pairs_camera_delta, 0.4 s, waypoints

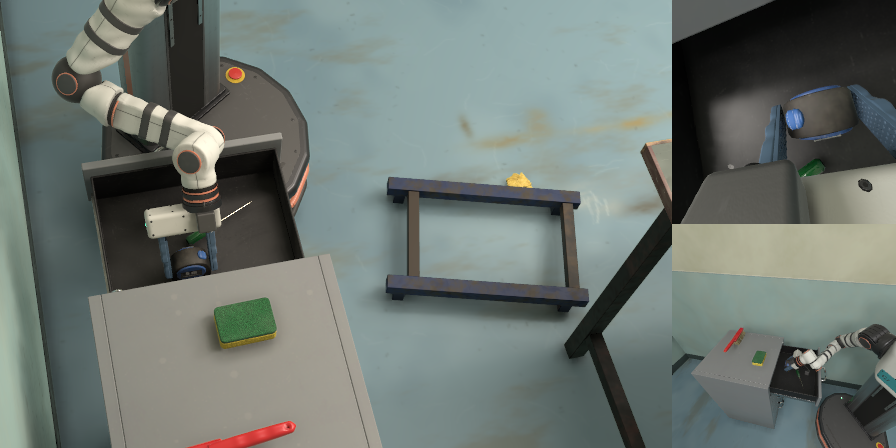R -228 70 1984, 7 91 42, -97 17 -20, 70. Camera 1834, 10 -48 -87

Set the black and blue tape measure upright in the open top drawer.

position x=-2 y=+5 z=+10 rotation rx=+0.2 ry=+0.3 rz=+0.4 grip=+26
